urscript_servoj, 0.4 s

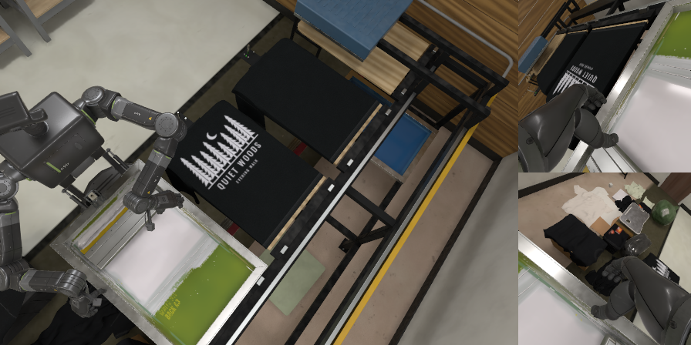R joints 51 45 -35 100 40 -115 108, 503 -336 116, 11 31 -94, 19 -94 -29, 65, tips 15 7 124, 21 87 126, 4 87 126, -13 88 122, -27 88 109. L joints 103 19 -108 100 77 -101 141, 463 102 122, -3 -5 -100, -47 -88 6, 67, tips 15 -6 124, 21 -87 126, 4 -88 126, -13 -88 122, -27 -89 109. Torso joints 321. Base. Camera 857 3 1568, -14 31 -94, 78 62 9
servoj([0.8960, 0.7788, -0.6167, 1.7456, 0.6934, -2.0104, 1.8925]) # right
rq_move(82) # right
set_thumb([0.015, 0.007, 0.124]) # right
set_index([0.021, 0.087, 0.126]) # right
set_middle([0.004, 0.087, 0.126]) # right
set_ring([-0.013, 0.088, 0.122]) # right
set_little([-0.027, 0.088, 0.109]) # right
servoj([1.7908, 0.3305, -1.8838, 1.7492, 1.3507, -1.7567, 2.4687]) # left
rq_move(77) # left
set_thumb([0.015, -0.006, 0.124]) # left
set_index([0.021, -0.087, 0.126]) # left
set_middle([0.004, -0.088, 0.126]) # left
set_ring([-0.013, -0.088, 0.122]) # left
set_little([-0.027, -0.089, 0.109]) # left
set_torso([0.321])
set_base([0.000, 0.000, 0.0000])

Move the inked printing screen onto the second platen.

servoj([0.9104, 0.8056, -0.6659, 1.6352, 0.9016, -1.9422, 2.0143]) # right
set_ring([-0.012, 0.088, 0.121]) # right
set_little([-0.028, 0.090, 0.109]) # right
servoj([1.7133, 0.6043, -1.7952, 1.7092, 1.4149, -1.6124, 2.5531]) # left
set_little([-0.028, -0.090, 0.109]) # left
set_torso([0.322])
